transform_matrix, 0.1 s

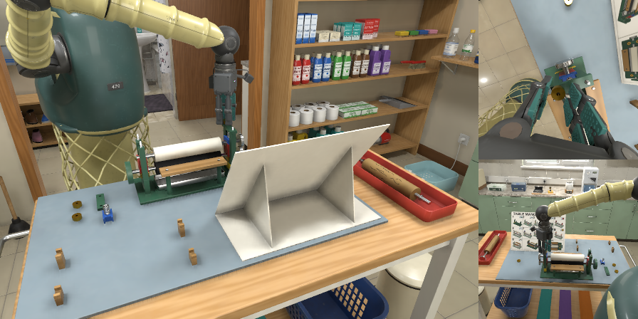R 669 172 1066, 0 0 -100, 61 -79 0, 33. Base. Camera 1475 -445 1439, -68 57 -46, 64 77 0
matrix: 0.794 0.608 -0.001 0.669 0.608 -0.794 0.001 0.172 -0.001 -0.002 -1.000 1.066; gripper: 0.033
base: 0.000 0.000 0.000

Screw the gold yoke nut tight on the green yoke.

matrix: 0.431 0.902 -0.002 0.669 0.902 -0.431 0.000 0.172 -0.001 -0.002 -1.000 1.065
